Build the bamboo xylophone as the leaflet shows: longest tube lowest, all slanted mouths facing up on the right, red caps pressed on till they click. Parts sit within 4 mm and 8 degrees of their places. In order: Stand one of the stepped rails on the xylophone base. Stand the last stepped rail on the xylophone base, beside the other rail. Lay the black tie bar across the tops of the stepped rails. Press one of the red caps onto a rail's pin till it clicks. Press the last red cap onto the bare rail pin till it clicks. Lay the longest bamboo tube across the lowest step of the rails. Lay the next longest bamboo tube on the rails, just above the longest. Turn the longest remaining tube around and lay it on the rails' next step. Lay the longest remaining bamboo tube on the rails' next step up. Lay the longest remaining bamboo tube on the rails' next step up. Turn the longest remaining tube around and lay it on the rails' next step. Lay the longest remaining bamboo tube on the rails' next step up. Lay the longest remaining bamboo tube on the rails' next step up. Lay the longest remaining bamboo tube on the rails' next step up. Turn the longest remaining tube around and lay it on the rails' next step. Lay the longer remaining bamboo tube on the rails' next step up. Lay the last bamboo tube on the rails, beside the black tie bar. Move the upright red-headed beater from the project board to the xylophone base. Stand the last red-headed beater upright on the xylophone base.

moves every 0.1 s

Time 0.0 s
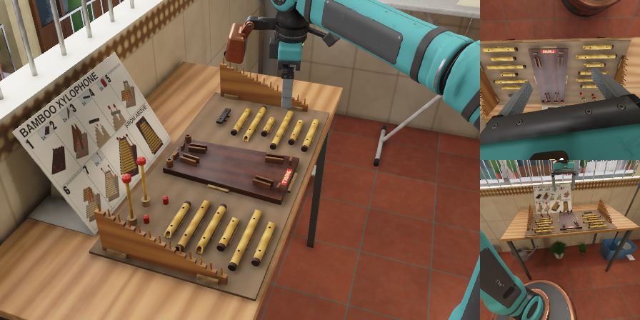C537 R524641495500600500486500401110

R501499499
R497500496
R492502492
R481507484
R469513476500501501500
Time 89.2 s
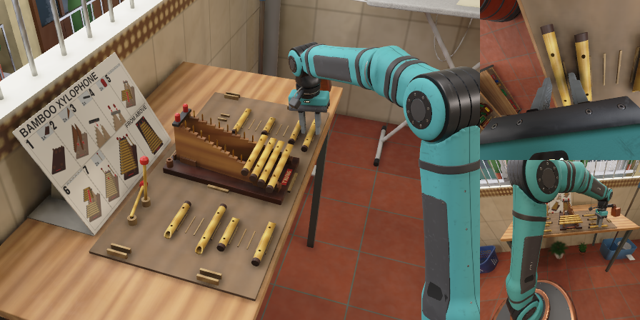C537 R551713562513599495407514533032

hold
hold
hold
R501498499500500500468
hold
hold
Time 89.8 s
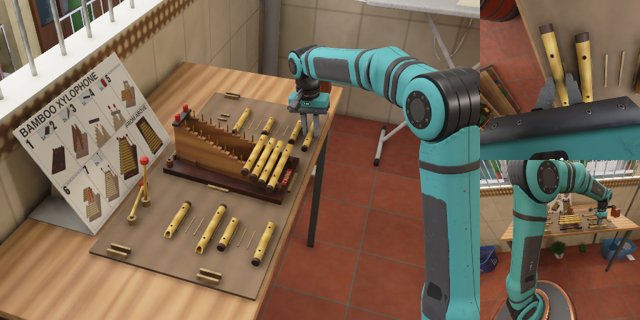C537 R551714562513599495407514533018

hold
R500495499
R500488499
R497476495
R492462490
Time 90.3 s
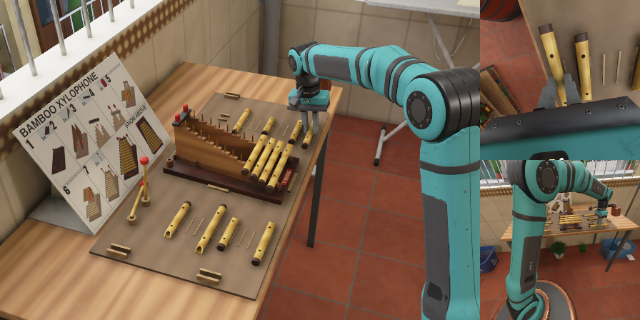C537 R551712562513599495407514533017

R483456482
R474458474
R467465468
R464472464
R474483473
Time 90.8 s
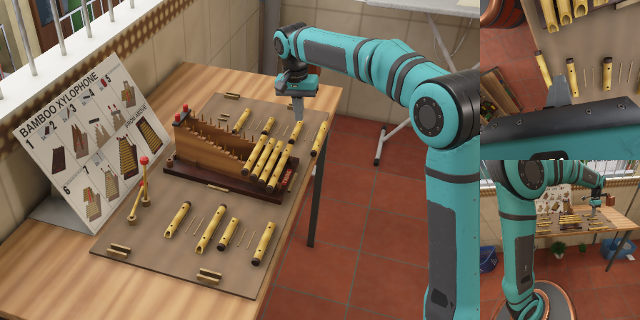C537 R538693551513599496407514533000

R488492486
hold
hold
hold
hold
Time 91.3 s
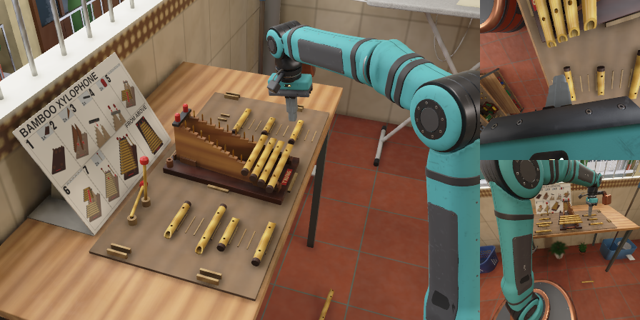C537 R535691547513599495407514533000

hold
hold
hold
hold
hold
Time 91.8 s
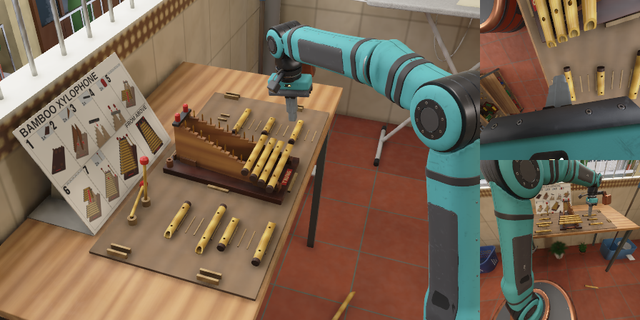C537 R535691547513599495407514533000

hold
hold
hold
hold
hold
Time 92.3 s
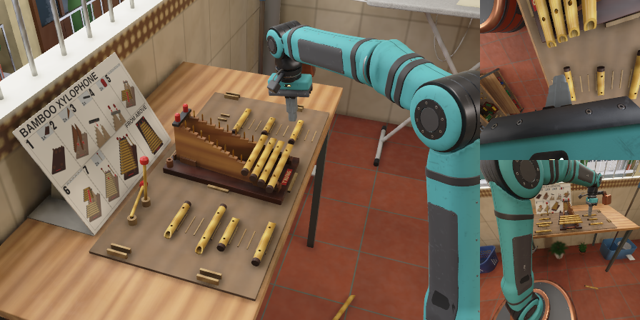C537 R535691547513599495407514533000

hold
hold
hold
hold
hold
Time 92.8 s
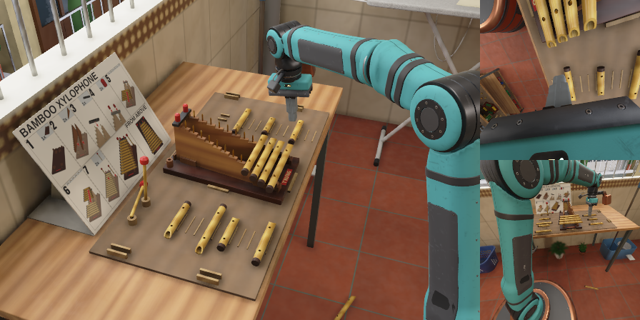C537 R535691547513599495407514533000

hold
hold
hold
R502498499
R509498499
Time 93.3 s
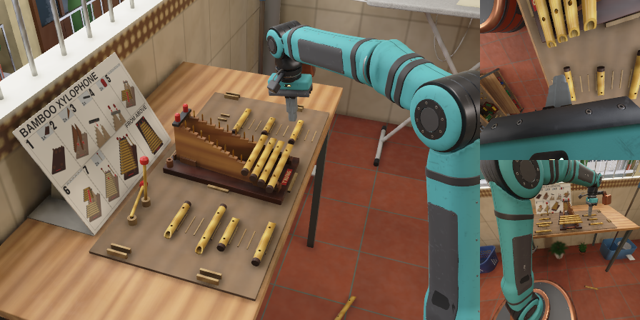C537 R535691547513599495407514533000

R520498498
R538498497
R552497497
R562497497
R564498497
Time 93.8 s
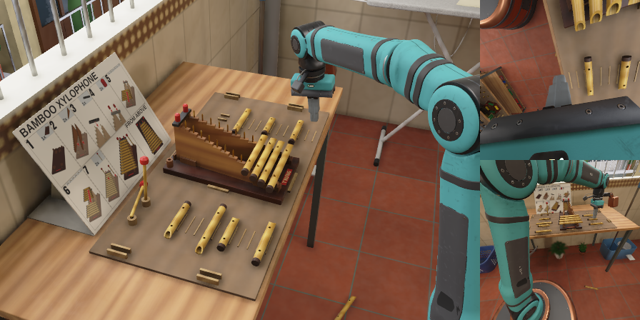C537 R553691546513599495407514533000

R565499497
R565500497500501499500
R565505497501502499500
R564511497
R560521498500502499500
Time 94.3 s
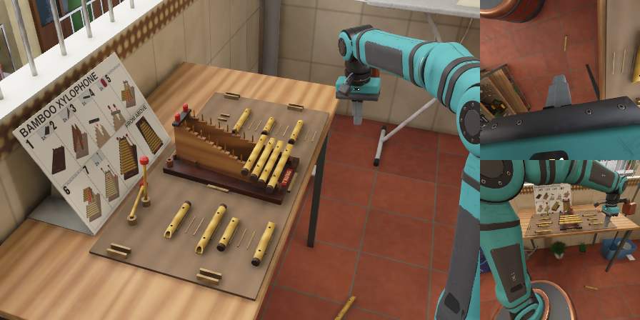C537 R583693545513599495407514535000

R554531498500503499500
R545543499500504500500
R535551499500504500500
R524558500500503499500
R515561501500503499500
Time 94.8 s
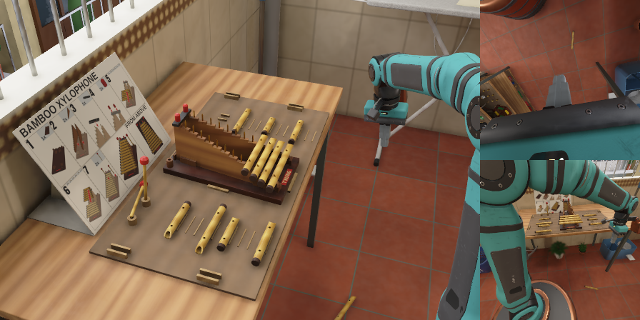C537 R603714544512599494409514540000

R508562501501503500500
R503563501501504500500
R501563500501503500500
R500563501500503500500
R500563501500503500500
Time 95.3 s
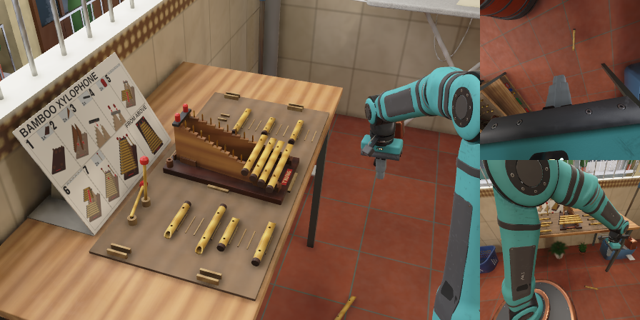C537 R605744545512599494412514545000

R499563501500504500500
R499562501501504500500
R500562501501504500532
R500562501501503500500
R500563501500503500500
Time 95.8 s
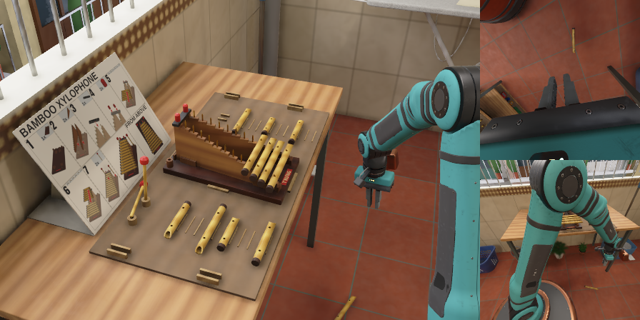C537 R604775546512599493415514550025

R499563501500503500500
R499563502501504500500
R499563501501504500500
R499563501501504500500
R500563501501503501500
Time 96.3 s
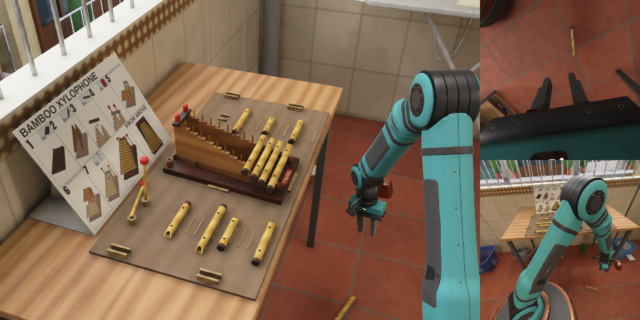C537 R604806547512599492418515555032

R500563501501503501500
R500563501500503500500
R499563502500503500500
R499563502501503500500
R499562502
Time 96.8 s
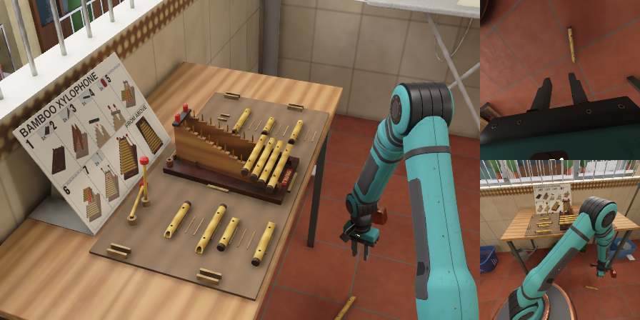C537 R604836548511599491421514559032

R498562501501502500500
R498563501
R498563502
R497563501
R496562501
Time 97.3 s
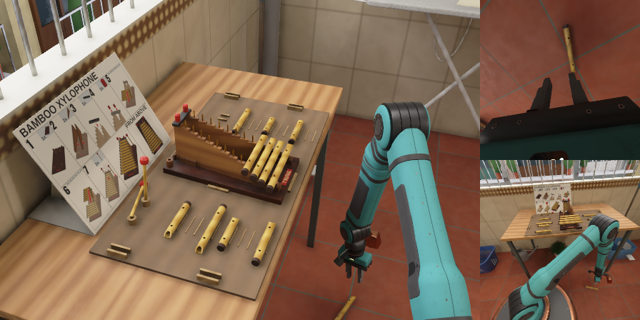C537 R603867549512599491422514561032

R496562501
R496557502
R497551501
R497537501
R498525501
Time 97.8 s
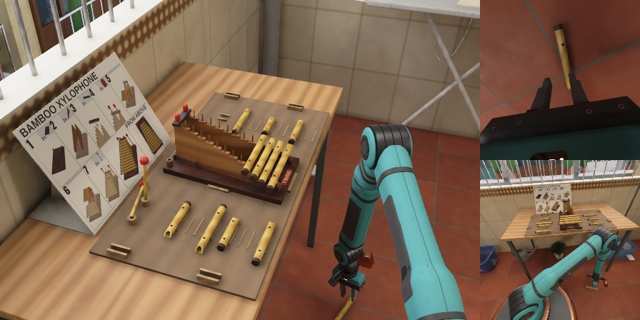C537 R601891549512599491422514561032

R499514500
R500508500
R500503500
hold
hold
hold
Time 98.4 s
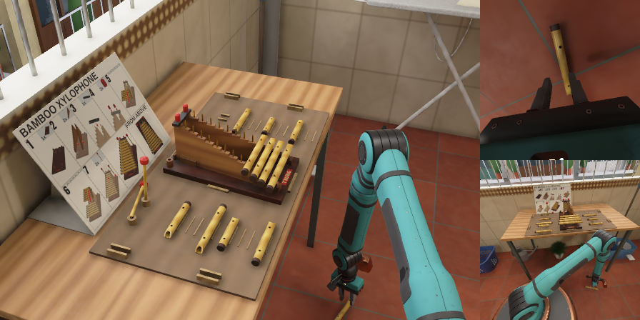C537 R601897550511599492422514561032

hold
hold
R500499501
hold
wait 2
R497505500500500500468
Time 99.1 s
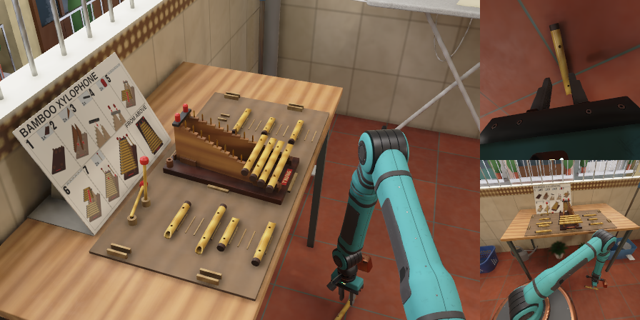C537 R600897550511599492422514561031

R495511500
R496517500
R498518500
R499517500
R500513500
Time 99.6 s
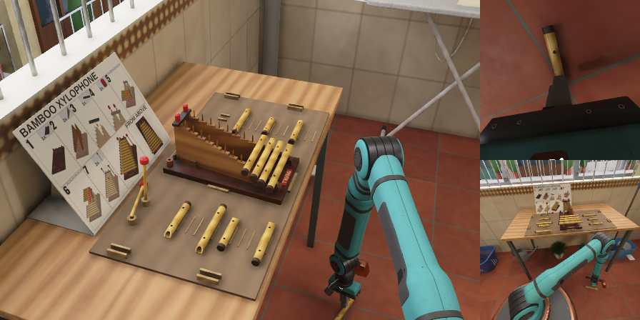C537 R599905550512599492422514561000

R500510500
R500507500
hold
hold
R501500499
